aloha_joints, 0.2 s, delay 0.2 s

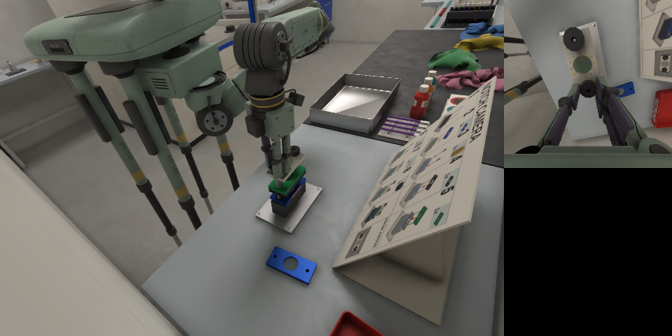R joints -45 116 61 124 52 97 -155, 509 -153 171, 0 0 -100, 92 -40 0, 26. Torso joints 610. Base. Camera 722 -529 532, -46 62 -64, 86 48 -16
[-0.785, 2.030, 1.062, 2.163, 0.903, 1.689, -2.702, 0.22, 0.610, 0.000, 0.000, 0.000]

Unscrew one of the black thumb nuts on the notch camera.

[-0.782, 2.030, 1.062, 2.158, 0.904, 1.691, -2.693, 0.35, 0.610, 0.000, 0.000, 0.000]
